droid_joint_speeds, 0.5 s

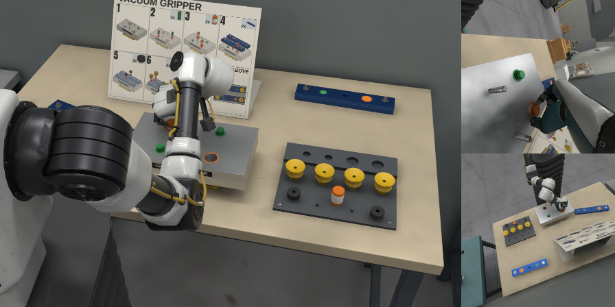R joints 26 11 92 52 -95 -95, 539 -184 105, 45 6 -89, -14 99 0, 13, tips 14 27 124, 15 67 126, 7 45 63, -10 43 56, -22 41 51. Torso joints 434. Base. Camera -467 -394 938, 73 5 -68, 6 -100 -1

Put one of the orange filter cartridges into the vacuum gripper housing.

[0.00, 0.00, 0.00, 0.00, 0.00, 0.00, 0.75, 0.000, -0.016, 0.001, 0.000, 0.016, 0.001, 0.000, -0.001, 0.014, 0.000, -0.004, 0.012, 0.000, -0.003, 0.009, 0.000, 0.000, 0.000, 0.000]
